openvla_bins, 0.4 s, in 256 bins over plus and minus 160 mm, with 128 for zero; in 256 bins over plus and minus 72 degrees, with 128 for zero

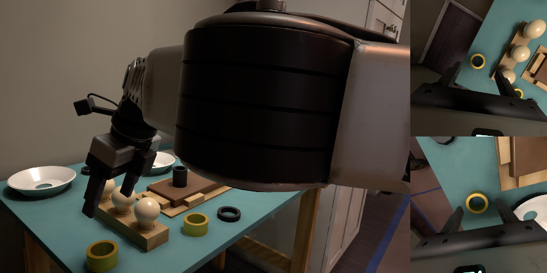R 354 62 1083, -6 97 25, -73 -21 65, 73. L -159 103 503, -38 85 36, 42 -19 89, 77. Base. Camera 367, 6 -97 -25

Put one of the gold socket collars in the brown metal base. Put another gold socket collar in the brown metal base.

128 128 128 128 128 128 169 122 181 142 132 124 133 171 128 128 128
